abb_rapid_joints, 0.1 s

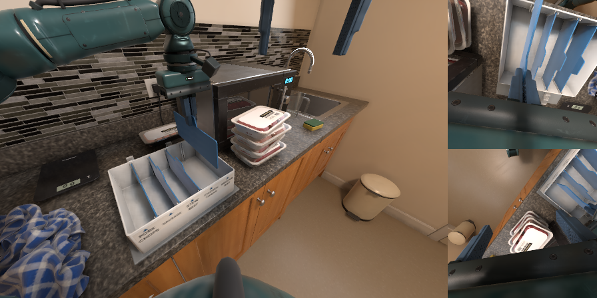R joints 158 15 -129 71 -27 104 -140, 401 -114 1314, 0 0 -100, 0 100 0, 110. L joints 119 24 -97 81 115 -99 -82, 482 99 1148, 1 -1 -100, -65 76 -1, 3. Torso joints 381. Base. Head 1 37. Camera 117 2 1324, 80 2 -60, 2 -100 0
T_ROB_R: MoveAbsJ [157.9,14.6,-129.1,70.9,-26.9,103.9,-139.8], vmax, fine, tool0;
T_ROB_R: g_MoveTo 110.0;
T_ROB_L: MoveAbsJ [119.3,24.1,-96.6,80.5,115.4,-99.1,-82.3], vmax, fine, tool0;
T_ROB_L: g_MoveTo 2.5;
Set_torso [381.0];
Set_base [0.0,0.0,0.0];
Set_head [1.3,36.6];

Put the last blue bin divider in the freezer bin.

T_ROB_L: MoveAbsJ [119.1,24.3,-96.5,80.4,115.5,-99.1,-82.5], vmax, fine, tool0;
T_ROB_L: g_MoveTo 0.0;
Set_base [0.0,-0.1,0.0];
Set_head [1.3,36.4];
